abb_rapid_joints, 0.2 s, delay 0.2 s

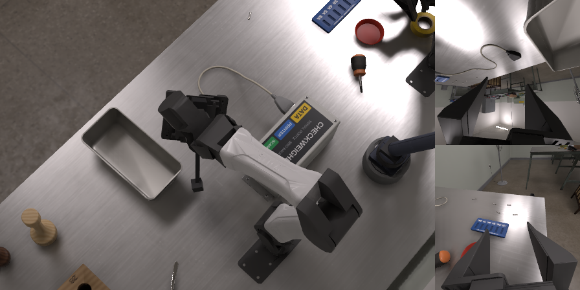R joints -60 -46 168 32 27 111, 275 -332 115, 87 27 -40, 35 -93 13, 75. L joints -3 -21 129 36 64 -47, 356 270 120, 55 -41 -73, 73 66 18, 75. Camera -68 679 1558, 23 -27 -93, -74 -68 2
T_ROB_R: MoveAbsJ [-60.1,-45.9,168.0,31.6,26.6,111.0], vmax, fine, tool0;
T_ROB_R: g_MoveTo 75.0;
T_ROB_L: MoveAbsJ [-3.2,-21.0,129.0,36.1,63.9,-46.7], vmax, fine, tool0;
T_ROB_L: g_MoveTo 75.0;

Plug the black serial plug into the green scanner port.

T_ROB_L: MoveAbsJ [7.4,0.9,110.3,48.0,73.0,-70.6], vmax, fine, tool0;
